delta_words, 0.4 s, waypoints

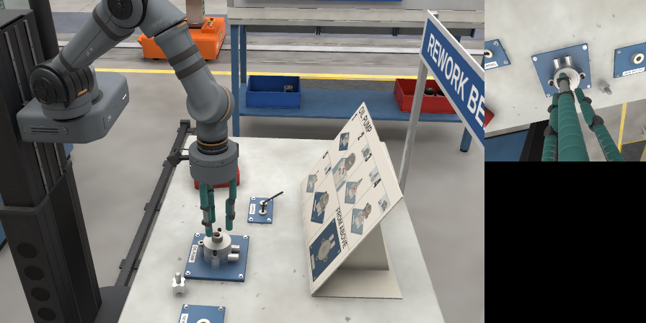R -63 694 872, 0 100 1, 43 0 -90, 40. Camera 794, 0 52 85, 100 1 0

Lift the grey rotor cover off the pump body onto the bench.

R down 26 near 2 tipaway 0
